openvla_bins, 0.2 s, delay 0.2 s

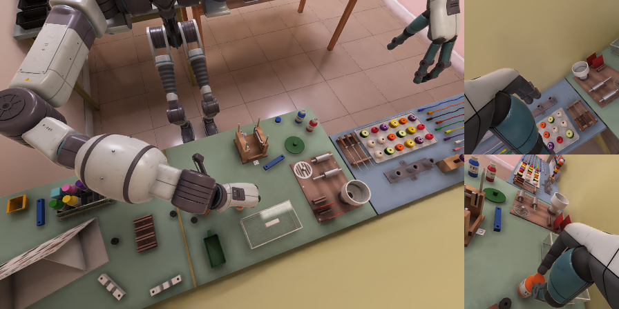R 28 153 678, 0 42 91, 100 -3 2, 9, tips 21 37 154, 23 77 156, 9 56 79. L 524 -283 622, 0 42 91, -27 -87 41, 119, tips 22 14 152, 30 -130 154, 6 -130 154. Base. Camera 767, 0 -42 -91

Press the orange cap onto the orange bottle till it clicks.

128 129 131 128 128 128 0 129 129 128 128 128 128 128 128 128 128 128 128 128 128 128 255 128 128 128 128 128 128 128 128 128 128 128 128
